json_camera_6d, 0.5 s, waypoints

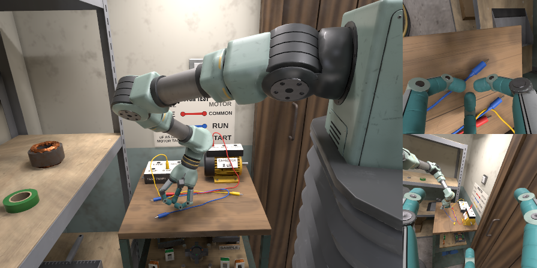R 610 -229 701, -95 0 30, 30 -5 95, 142, tips 0 -82 147, 71 41 147, -71 41 147. L -97 240 860, -38 91 16, -84 -26 -48, 14, tips 0 15 133, 13 -8 132, -13 -7 132. Base. Camera 558, -2 -94 -35
{"right": {"position": [0.610, -0.229, 0.701], "rotation": [-0.019, -0.999, -0.044, 0.296, -0.047, 0.954], "gripper": 0.142, "thumb": [0.000, -0.082, 0.147], "index": [0.071, 0.041, 0.147], "middle": [-0.071, 0.041, 0.147]}, "left": {"position": [-0.097, 0.240, 0.860], "rotation": [0.397, 0.313, -0.863, -0.836, -0.263, -0.481], "gripper": 0.014, "thumb": [0.000, 0.015, 0.133], "index": [0.013, -0.008, 0.132], "middle": [-0.013, -0.007, 0.132]}, "base": [0.000, 0.000, 0.000]}

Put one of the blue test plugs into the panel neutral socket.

{"right": {"position": [0.609, -0.229, 0.701], "rotation": [-0.019, -0.999, -0.044, 0.296, -0.047, 0.954], "gripper": 0.142, "thumb": [0.000, -0.082, 0.147], "index": [0.071, 0.041, 0.147], "middle": [-0.071, 0.041, 0.147]}, "left": {"position": [-0.110, 0.271, 0.867], "rotation": [0.398, 0.309, -0.864, -0.835, -0.267, -0.480], "gripper": 0.014, "thumb": [0.000, 0.015, 0.133], "index": [0.013, -0.008, 0.132], "middle": [-0.013, -0.007, 0.133]}, "base": [0.000, -0.001, 0.000]}
